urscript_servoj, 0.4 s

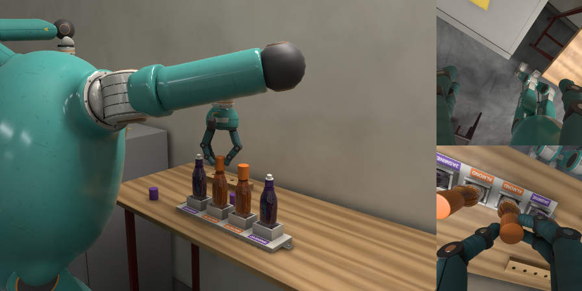R joints 103 87 -76 134 102 -82 -44, 357 -230 176, -4 2 -100, -41 91 3, 19, tips 0 -18 145, 12 18 146, -12 18 146. L joints 95 137 -61 131 -59 92 -39, 258 430 296, -1 0 -100, 49 -87 0, 126, tips 0 75 145, 12 -74 147, -12 -74 147. Torso joints 424. Base. Camera -402 -961 501, 69 67 -26, 70 -72 0
servoj([1.8019, 1.5155, -1.3221, 2.3417, 1.7731, -1.4290, -0.7732]) # right
rq_move(216) # right
set_thumb([0.000, -0.018, 0.145]) # right
set_index([0.012, 0.018, 0.146]) # right
set_middle([-0.012, 0.018, 0.146]) # right
servoj([1.6594, 2.3882, -1.0611, 2.2912, -1.0224, 1.5975, -0.6757]) # left
rq_move(0) # left
set_thumb([0.000, 0.075, 0.145]) # left
set_index([0.012, -0.074, 0.147]) # left
set_middle([-0.012, -0.074, 0.147]) # left
set_torso([0.424])
set_base([0.000, 0.000, 0.0000])

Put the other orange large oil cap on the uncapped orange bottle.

servoj([1.7968, 1.5477, -1.3431, 2.3755, 1.7391, -1.3756, 0.1630]) # right
rq_move(246) # right
set_thumb([0.000, -0.002, 0.139]) # right
set_index([0.012, 0.005, 0.141]) # right
set_middle([-0.012, 0.006, 0.142]) # right
servoj([1.6557, 2.3832, -1.0650, 2.2917, -1.0266, 1.5941, -0.6733]) # left
set_torso([0.425])
